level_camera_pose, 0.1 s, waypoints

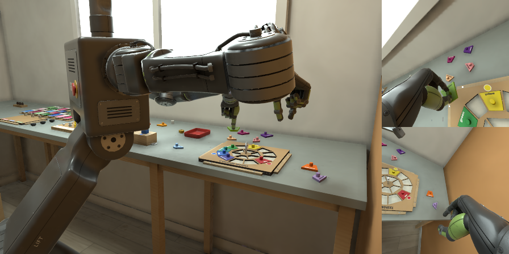R 259 151 763, 1 100 0, 87 -1 50, 13, tips 15 27 124, 15 67 125, 7 44 74, -10 40 66, -22 39 60. L 181 275 1181, 1 100 7, -17 7 -98, 1, tips 16 -35 124, 16 -57 125, 7 -45 63, -10 -42 56, -22 -42 51. Base. Camera 372, 0 23 97, 100 0 0
R565538441501600500587499550013t500500500i500500500m500500500r500500500l500500500 L545569545501600507483507402001t500500500i500500500m500500500r500500500l500500500 B500500500

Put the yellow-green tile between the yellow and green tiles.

R565538441501600500586499550012i500499500 L548569540501600506482506402001t501491498i501509497l501501501
